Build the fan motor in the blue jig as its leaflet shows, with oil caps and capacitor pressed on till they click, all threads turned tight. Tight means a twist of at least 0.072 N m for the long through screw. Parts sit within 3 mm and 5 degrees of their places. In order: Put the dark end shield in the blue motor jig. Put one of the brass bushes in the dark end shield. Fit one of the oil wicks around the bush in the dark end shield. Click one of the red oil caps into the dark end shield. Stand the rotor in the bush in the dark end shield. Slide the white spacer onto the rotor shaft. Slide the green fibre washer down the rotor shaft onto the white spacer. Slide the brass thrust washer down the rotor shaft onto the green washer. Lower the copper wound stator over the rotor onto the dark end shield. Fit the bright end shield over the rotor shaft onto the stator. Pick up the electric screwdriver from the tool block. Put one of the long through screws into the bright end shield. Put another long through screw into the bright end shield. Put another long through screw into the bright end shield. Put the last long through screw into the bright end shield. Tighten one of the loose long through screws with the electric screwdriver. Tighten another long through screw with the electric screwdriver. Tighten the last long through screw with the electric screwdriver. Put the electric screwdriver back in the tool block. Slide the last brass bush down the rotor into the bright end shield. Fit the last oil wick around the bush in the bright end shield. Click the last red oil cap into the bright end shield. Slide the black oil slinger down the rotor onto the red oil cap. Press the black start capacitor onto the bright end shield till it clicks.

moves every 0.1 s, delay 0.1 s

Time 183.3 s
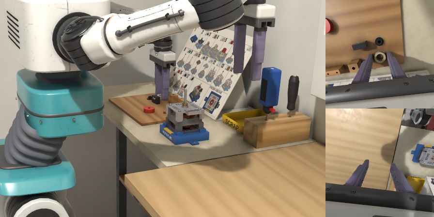C518 R553579557500600500458500591064e526527488 L502640706500600500457500591041e428557708

hold
L500500500500500500497
hold
L500500500500500500497
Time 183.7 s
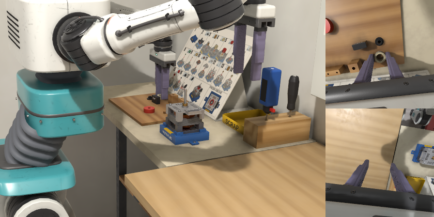C518 R553579557500600500458500591064e526527488 L502640706500600500458500591035e428557708

hold
L500500500500500500497
hold
hold
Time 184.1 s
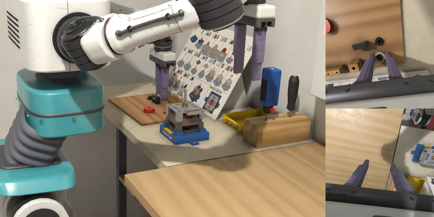C518 R553579557500600500458500591064e526527488 L502640706500600500457500591031e428557708

L500500500500500500497
hold
hold
L500500500500500500497
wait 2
L500489499
